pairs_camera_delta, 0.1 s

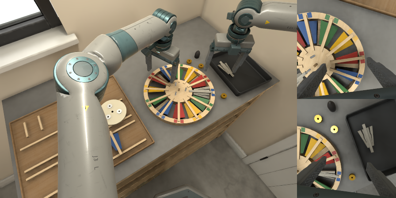R 314 -134 752, 3 51 86, 100 7 -7, 111. L 55 -114 775, 3 51 86, -82 -49 31, 112. Base. Camera 1549, -3 -51 -86

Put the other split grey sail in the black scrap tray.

R: position x=+0 y=+0 z=+0 rotation rx=+0.0 ry=+0.1 rz=+0.0 | L: position x=+0 y=-4 z=-5 rotation rx=-0.1 ry=+0.0 rz=+0.0 | base forward=+0 left=+0 turn_left=+0.0
